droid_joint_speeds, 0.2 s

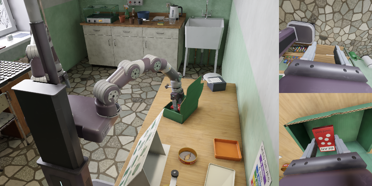R joints 29 67 16 51 -11 44 88, 513 -473 68, -4 -13 -99, 94 -33 1, 57. L joints 29 24 28 104 19 26 -138, 382 329 170, 5 -13 -99, 100 -3 6, 59. Torso joints 787. Base. Camera -728 -649 947, 80 29 -52, 32 -95 -5

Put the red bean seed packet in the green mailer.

[0.00, 0.52, -0.09, -0.37, -0.03, -0.04, 0.04, 0.42, 0.00, 0.00, 0.00, 0.00, 0.00, 0.00, 0.00, 0.37, 0.000, 0.000, 0.000, 0.00]
